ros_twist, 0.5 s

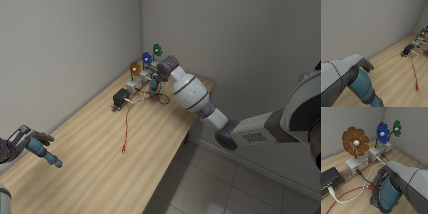R 719 -438 66, 15 36 -92, 42 -87 -27, 0, tips 25 44 133, 30 69 135, 9 56 78. L 804 132 180, -33 -33 -88, -90 38 20, 119, tips 22 14 152, 30 -130 154, 6 -130 154. Base. Camera 309 264 795, 31 -62 -72, -88 -48 4

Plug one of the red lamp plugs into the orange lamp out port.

right_twist: {linear: {x: 0.074, y: -0.079, z: -0.036}, angular: {x: 0.07, y: 0.04, z: -0.75}}
right_gripper: {position: 0.000}
right_thumb: {thumb_x: 0.000, thumb_y: 0.000, thumb_z: 0.000}
right_index: {index_x: 0.000, index_y: 0.000, index_z: 0.000}
right_middle: {middle_x: 0.000, middle_y: 0.000, middle_z: 0.000}
left_twist: {linear: {x: 0.000, y: 0.000, z: 0.000}, angular: {x: 0.00, y: 0.00, z: 0.00}}
left_gripper: {position: 0.119}
left_thumb: {thumb_x: 0.000, thumb_y: 0.000, thumb_z: 0.000}
left_index: {index_x: 0.000, index_y: 0.000, index_z: 0.000}
left_middle: {middle_x: 0.000, middle_y: 0.000, middle_z: 0.000}
cmd_vel: {linear: {x: 0.000, y: 0.000}, angular: {z: 0.000}}
